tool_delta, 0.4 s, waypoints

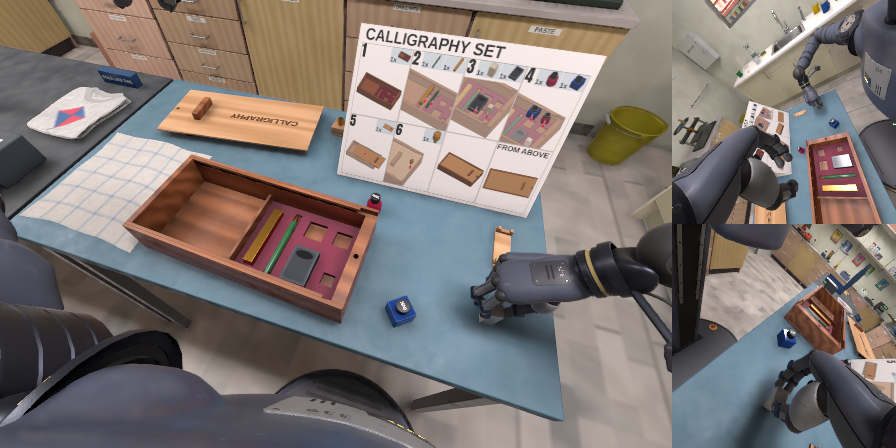R 259 462 149, 0 100 0, -98 0 20, 15, tips 15 31 124, 24 62 125, 5 62 125, -10 40 61, -21 40 55. L -161 87 299, -1 100 0, -100 -1 -4, 24, tips 16 -27 124, 24 -67 125, 7 -67 125, -10 -40 66, -21 -39 60. Base. Head 16 56. Camera 510, 0 82 57, 100 0 0

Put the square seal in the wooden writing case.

R499501491500500500485t503525491i498485495m500488495r500500497l500500497 L500500500500500500501t500500500i500500500m500500500r500500500l500500500
